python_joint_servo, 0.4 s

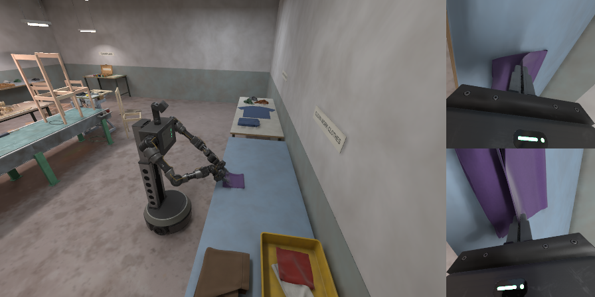R joints 43 17 -38 78 -29 -56 -30, 738 -156 41, 72 11 -68, 67 10 73, 2. L joints 50 1 -61 68 -8 -70 -16, 716 -5 41, 73 1 -68, 68 10 73, 2. Torso joints 725. Base. Camera 902 -1484 1180, -13 85 -50, 99 17 2
right.servo_j([0.747, 0.292, -0.668, 1.357, -0.507, -0.984, -0.523])
right.gripper.move(0.002)
left.servo_j([0.880, 0.010, -1.063, 1.191, -0.143, -1.218, -0.272])
left.gripper.move(0.002)
torso.move(0.725)
base.move(0.000, 0.000, 0.000)

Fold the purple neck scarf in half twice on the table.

right.servo_j([0.736, 0.292, -0.667, 1.361, -0.517, -0.995, -0.519])
right.gripper.move(0.000)
left.servo_j([0.865, 0.007, -1.054, 1.194, -0.151, -1.224, -0.271])
left.gripper.move(0.000)
